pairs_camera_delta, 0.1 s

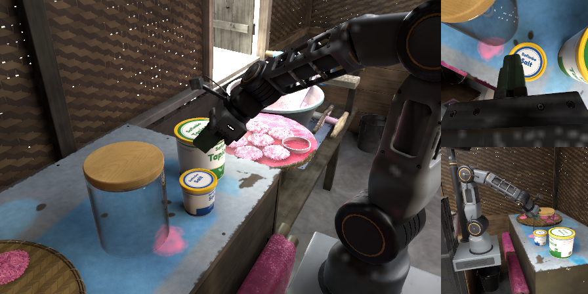R -40 -7 779, -68 65 35, -4 -51 86, 0. Camera 583, 1 -86 -50

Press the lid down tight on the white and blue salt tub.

position x=+9 y=+23 z=+18 rotation rx=+0.1 ry=+0.2 rz=+0.0 grip=+1
